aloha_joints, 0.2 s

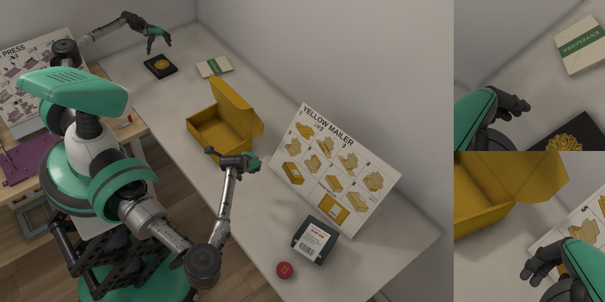R joints 80 84 -73 130 72 -57 29, 452 -240 930, -1 1 -100, 93 38 -1, 32, tips 15 23 124, 24 70 125, 6 70 125, -10 40 66, -21 39 59. L joints 92 76 -85 64 99 -51 -15, 573 582 919, 1 0 -100, -100 -1 -1, 96, tips 15 13 123, 21 -101 126, 4 -104 126, -12 -104 121, -28 -103 103. Torso joints 221. Base. Camera -42 -838 2061, 35 50 -79, 81 -58 -1
[1.605, 1.326, -1.489, 1.112, 1.720, -0.892, -0.262, 1.00, 0.015, 0.013, 0.123, 0.021, -0.101, 0.126, 0.004, -0.104, 0.126, -0.012, -0.104, 0.121, -0.028, -0.103, 0.103, 1.398, 1.461, -1.271, 2.263, 1.254, -0.994, 0.498, 0.33, 0.015, 0.023, 0.124, 0.024, 0.070, 0.125, 0.006, 0.070, 0.125, -0.010, 0.040, 0.066, -0.021, 0.039, 0.059, 0.221, 0.000, 0.000, 0.000]

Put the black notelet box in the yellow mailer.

[1.590, 1.325, -1.490, 1.108, 1.729, -0.877, -0.270, 1.00, 0.015, 0.019, 0.119, 0.021, -0.113, 0.120, 0.004, -0.112, 0.121, -0.012, -0.113, 0.117, -0.028, -0.109, 0.099, 1.398, 1.461, -1.271, 2.263, 1.253, -0.994, 0.499, 0.33, 0.015, 0.023, 0.124, 0.024, 0.070, 0.125, 0.006, 0.070, 0.125, -0.010, 0.040, 0.066, -0.021, 0.039, 0.059, 0.221, 0.000, 0.000, 0.000]
